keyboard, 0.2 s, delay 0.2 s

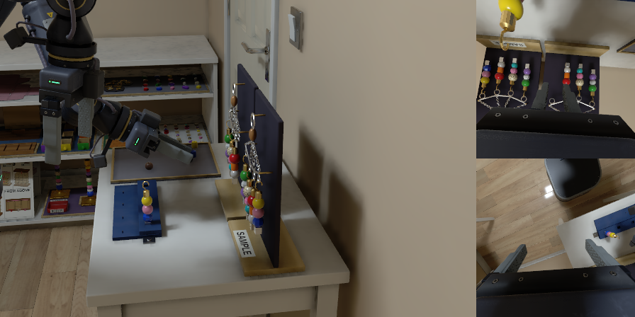R -252 326 854, -12 99 0, 14 2 99, 110. L -104 457 1129, 86 50 14, -15 0 99, 26. Base. Camera 594, 0 38 92, 100 0 0

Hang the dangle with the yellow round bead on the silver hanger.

L> a30 f4 s22
